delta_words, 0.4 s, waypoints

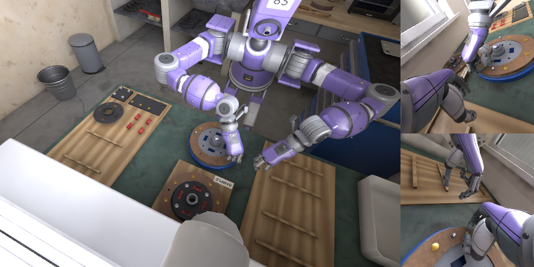R 180 691 399, -1 100 3, 32 3 -95, 1, tips 17 34 106, 19 56 108, 7 44 66, -10 41 59. L 295 657 352, 0 100 0, 93 0 36, 43, tips 14 -18 124, 23 -75 126, 6 -76 126, -10 -40 66. Base. Camera 730, 6 80 59, 100 -7 0

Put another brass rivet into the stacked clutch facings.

R right 0 open 9t500495500i499508500m500499505r500499505 L right 0 open 1t500500500i500499500r500500500 B500500500
